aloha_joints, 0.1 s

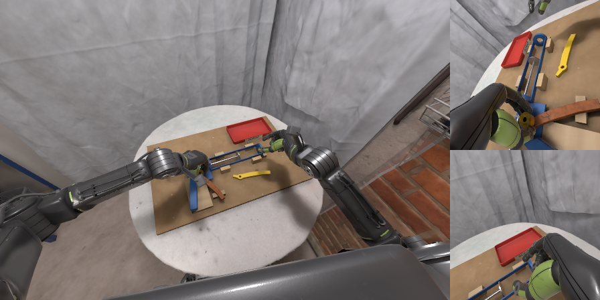R joints -2 38 -8 129 20 -59 84, 467 -212 150, 42 62 -67, 82 -57 0, 22, tips 15 21 124, 16 73 125, 7 44 74, -10 40 66, -21 39 60. L joints 51 34 -75 113 35 -63 39, 430 28 66, 0 0 -100, -77 63 -1, 20, tips 14 -29 124, 24 -63 125, 6 -65 125, -10 -42 56, -22 -42 51. Torso joints 424. Base. Head -9 52. Camera 96 -12 626, 61 -10 -79, -16 -99 0
[0.888, 0.599, -1.317, 1.967, 0.612, -1.100, 0.674, 0.21, 0.014, -0.029, 0.124, 0.024, -0.063, 0.125, 0.006, -0.065, 0.125, -0.010, -0.042, 0.056, -0.022, -0.042, 0.051, -0.043, 0.659, -0.145, 2.249, 0.352, -1.027, 1.472, 0.23, 0.015, 0.021, 0.124, 0.016, 0.073, 0.125, 0.007, 0.044, 0.074, -0.010, 0.040, 0.066, -0.021, 0.039, 0.060, 0.424, 0.000, 0.000, 0.000, -0.158, 0.908]

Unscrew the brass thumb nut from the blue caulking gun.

[0.789, 0.460, -1.259, 1.988, 0.312, -1.472, 1.125, 0.06, 0.016, -0.044, 0.119, 0.023, -0.056, 0.123, 0.006, -0.057, 0.122, -0.010, -0.042, 0.056, -0.021, -0.041, 0.051, -0.042, 0.659, -0.145, 2.248, 0.352, -1.027, 1.472, 0.23, 0.015, 0.020, 0.124, 0.015, 0.073, 0.125, 0.006, 0.043, 0.074, -0.010, 0.040, 0.065, -0.021, 0.039, 0.060, 0.424, 0.000, 0.000, 0.000, -0.160, 0.907]
